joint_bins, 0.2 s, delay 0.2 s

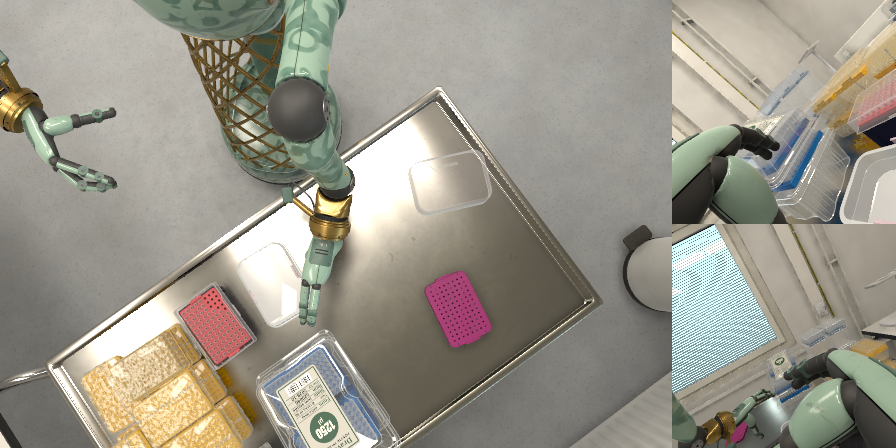R joints 144 67 23 130 52 -20 -63, 350 -69 1141, -19 95 -24, 98 21 7, 81, tips 13 -10 103, 18 89 104, 3 90 105. L joints 116 2 -15 110 -14 64 14, 504 236 959, 52 1 -85, -85 1 -52, 81, tips 13 18 99, 18 -96 100, 3 -97 101. Torso joints 742. Camera 472 277 1887, -9 -2 -100, -17 99 -1

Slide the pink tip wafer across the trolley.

128 128 128 128 128 128 128 255 128 128 128 128 128 128 128 128 128 132 145 110 128 109 118 137 255 128 128 128 128 128 128 128 128 128 128
